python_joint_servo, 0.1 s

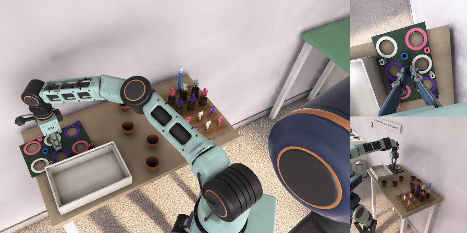R joints -143 -82 -118 52 -66 73 -40, 676 -161 30, 0 0 -100, 77 -64 0, 13. Torso joints 389. Base. Camera 117 355 1018, 13 -63 -77, -96 -28 7
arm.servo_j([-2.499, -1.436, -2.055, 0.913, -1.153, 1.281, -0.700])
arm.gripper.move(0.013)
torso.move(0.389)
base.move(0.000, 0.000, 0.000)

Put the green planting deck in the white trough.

arm.servo_j([-2.492, -1.410, -2.044, 0.928, -1.145, 1.300, -0.695])
arm.gripper.move(0.007)
